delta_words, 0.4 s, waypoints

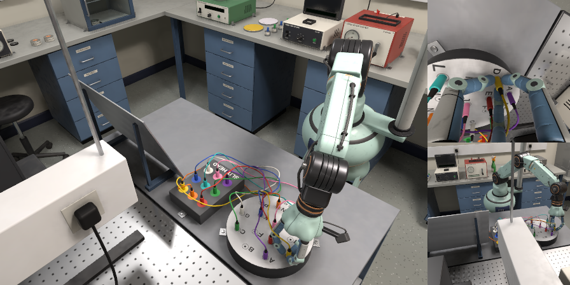R 157 705 428, -21 97 -13, -82 -25 -51, 14, tips 0 -16 143, 12 7 144, -13 7 144. Base. Camera 766, -3 63 78, 100 4 0

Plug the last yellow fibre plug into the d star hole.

R down 1 open 10t500493503i503502502m497502502 B500500500
